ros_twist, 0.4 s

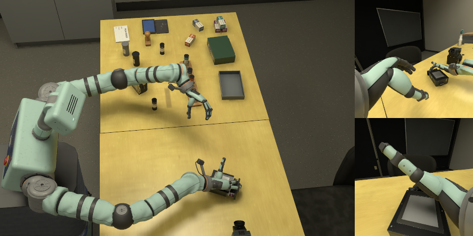R 892 -174 785, 52 54 -66, 80 -58 15, 48, tips 104 16 34, 18 63 105, 3 89 106. L 786 39 945, -7 -67 -74, -92 32 -21, 62, tips 13 -2 105, 17 -76 106, 3 -76 105. Camera 565 -933 2258, 8 59 -80, 99 -11 2

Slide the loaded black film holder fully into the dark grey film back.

right_twist: {linear: {x: -0.002, y: 0.001, z: 0.001}, angular: {x: 0.00, y: 0.00, z: 0.02}}
right_gripper: {position: 0.048}
right_thumb: {thumb_x: 0.000, thumb_y: 0.000, thumb_z: 0.000}
right_index: {index_x: 0.001, index_y: 0.000, index_z: 0.003}
right_middle: {middle_x: 0.006, middle_y: 0.006, middle_z: -0.001}
left_twist: {linear: {x: 0.000, y: 0.000, z: 0.000}, angular: {x: 0.00, y: 0.00, z: 0.00}}
left_gripper: {position: 0.062}
left_thumb: {thumb_x: 0.000, thumb_y: 0.000, thumb_z: 0.000}
left_index: {index_x: 0.000, index_y: 0.000, index_z: 0.000}
left_middle: {middle_x: 0.000, middle_y: 0.000, middle_z: 0.000}
